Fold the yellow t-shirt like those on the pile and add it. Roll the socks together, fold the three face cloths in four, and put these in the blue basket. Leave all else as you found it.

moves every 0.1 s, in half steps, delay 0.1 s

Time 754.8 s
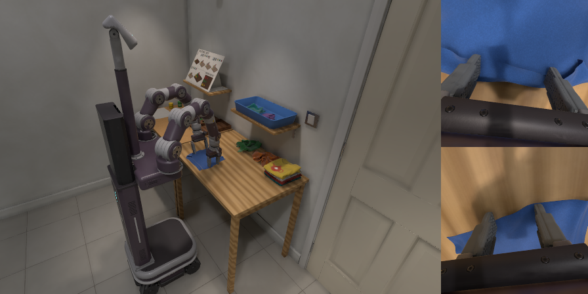C531 R494740592496600504416499446057e476623561 L471738636518594472416500446094e436623630

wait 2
R500508498500500500500
R500510498
R500510498500500500503
hold
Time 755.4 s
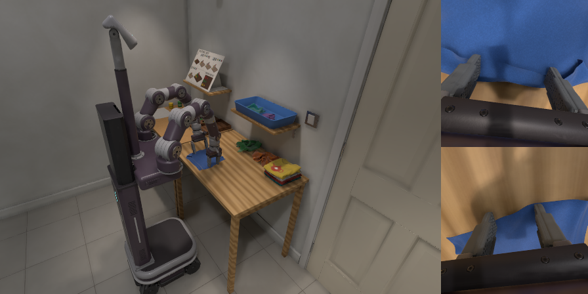C531 R494740592496600503416498446058e476623561 L471738636518594472416500446094e436623630

R498510496500500500497
hold
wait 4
R498510496500500500503
hold
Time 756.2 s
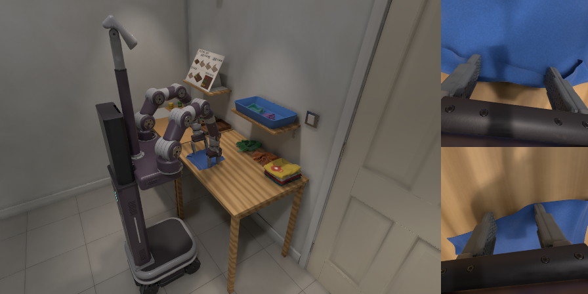C531 R494740593496600503416498446057e476623561 L471738636518594472416500446094e436623629

hold
R500510496500500500497
hold
hold
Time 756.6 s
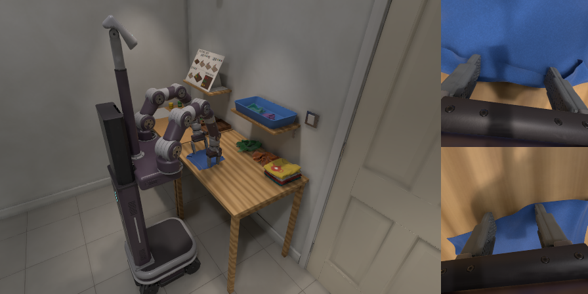C531 R494740593496600503416498446057e476623561 L471738636518594472416500446094e436623630

L500500500500500500500
L498502500
L496504502
R498510496500500500503 L492502505
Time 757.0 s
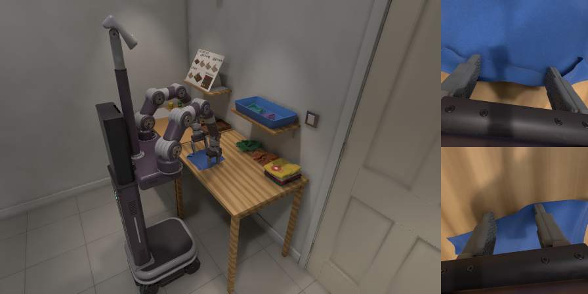C531 R494740593496600503416498446057e476623561 L471738636519594471416500446094e436623630

L493502507
R498510496500500500497 L493502509
L493502511
L491502509
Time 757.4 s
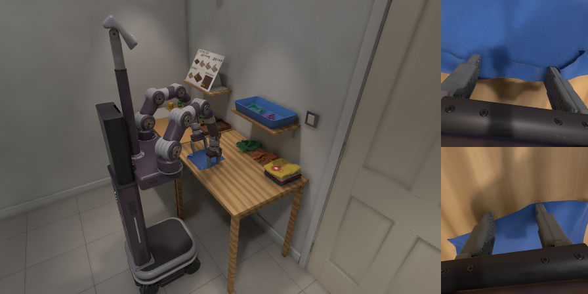C531 R494740593496600503416498446056e476623561 L470738638519594471415501447094e435623631

L491502509
L491502509
L493502509
L493502509
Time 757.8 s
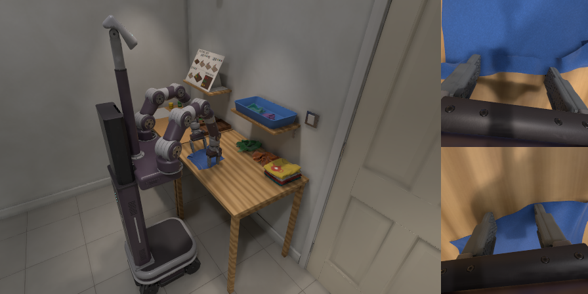C531 R494740593496600503416498446056e476623561 L468738640519594472415501447094e434624632

R500510496500500500503 L491502509
L491502509
L491502509
R498510496500500500497 L493502509
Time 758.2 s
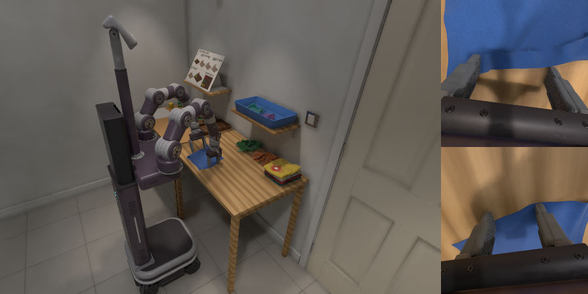C531 R494740593496600503416498446059e476623561 L467738642519594471415501447094e433624633

L493502509
L493502511
L493502511
L493502511
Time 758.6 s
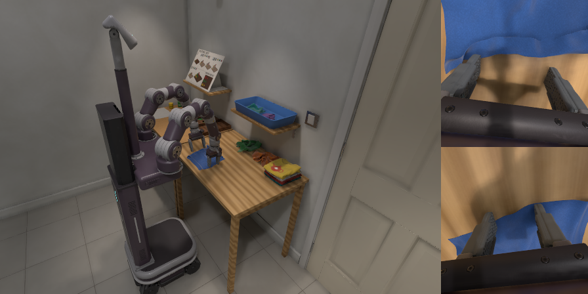C531 R494740593496600503416498446057e476623561 L466738644519594471415501447094e432624634

L493500509500498502500
R498510496500500500503 L491500509
L491500509
L500498498500500500500
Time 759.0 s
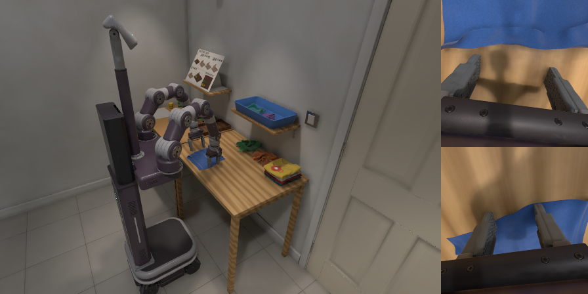C531 R494740593496600503416498446059e476623561 L464738646519594471416500446094e431624636

R498510496500500500497 L503500494
hold
hold
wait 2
R497492494500502500500 L500482498502502502496
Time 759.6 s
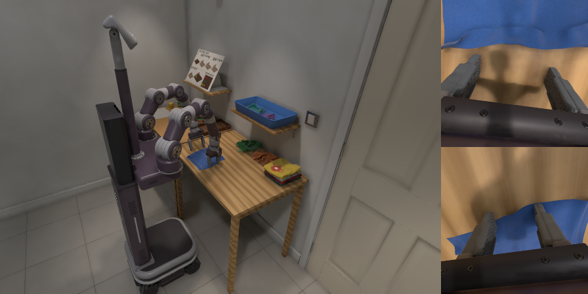C531 R494740593496600503416498446057e476623561 L464738646519594471416500446094e431624636

R497476494500506498503 L500464498504504504491
R497460494502514496500 L504454498506512503500
R491454493502522496500 L508454495506520503497
R485460491500526498500 L516462498506526503500
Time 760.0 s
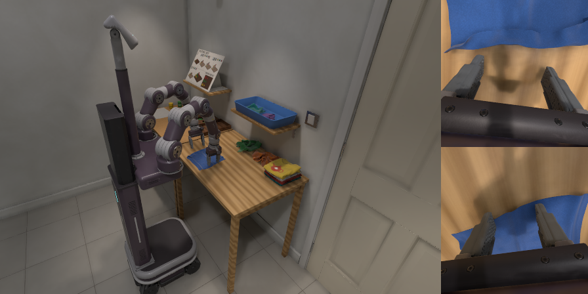C531 R494735592498600503413499451060e474619559 L465732646516595473413500450085e431619633

R479470490500530500500 L522472502506528503500
R473478489500532502500 L527480505508530501500
R469480487500532502500 L531482509508530501495
R465482487500532500500 L533484507506530501500
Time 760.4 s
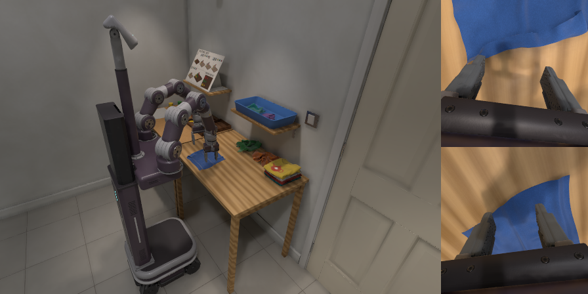C531 R489728590499600504404500471060e470612556 L469725647509597476405501469082e433616630

R463484488500532500500 L535486509506530501500
R463486490500532502500 L535490509508530501500
R465490489498532502500 L535492505508530501495
R465492491498532502500 L532492503508530499500
